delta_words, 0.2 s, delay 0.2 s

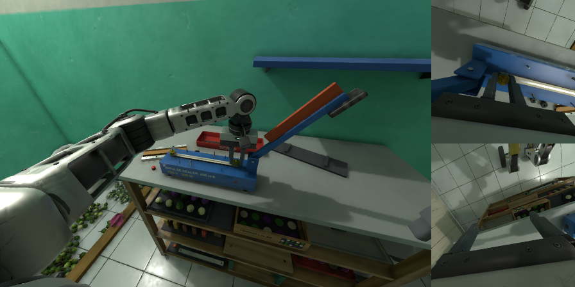R 338 206 74, 0 100 0, -93 0 38, 110. L 73 333 387, 1 100 0, -98 1 21, 23. Base. Camera 427, 0 56 83, 100 0 0

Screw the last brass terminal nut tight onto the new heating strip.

R right 0 L right 0 cw 55 close 23 B500500500
